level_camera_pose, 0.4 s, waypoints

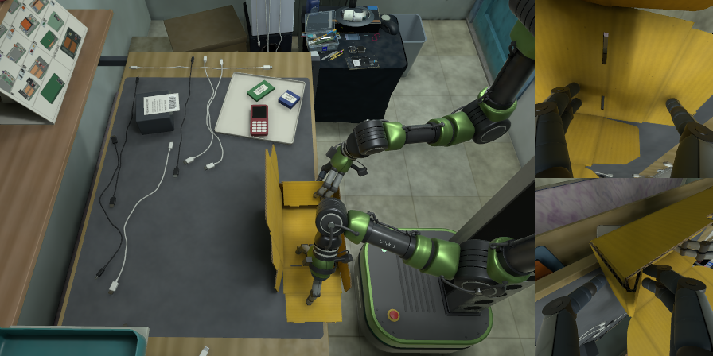R 143 1045 575, -51 73 -45, 1 -52 -85, 49, tips 0 -34 145, 12 33 147, -12 32 147. L 94 1071 327, -23 97 0, 9 3 -100, 119, tips 0 69 145, 12 -67 147, -12 -67 146. Base. Camera 1890, -1 86 51, 100 1 0
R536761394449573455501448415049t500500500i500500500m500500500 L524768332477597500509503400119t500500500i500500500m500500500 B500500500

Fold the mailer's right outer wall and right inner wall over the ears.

R536763393450579464501458409041t500505500i500499500m500495500 L524773331477597498509500400105t500485503i500543503m500500501
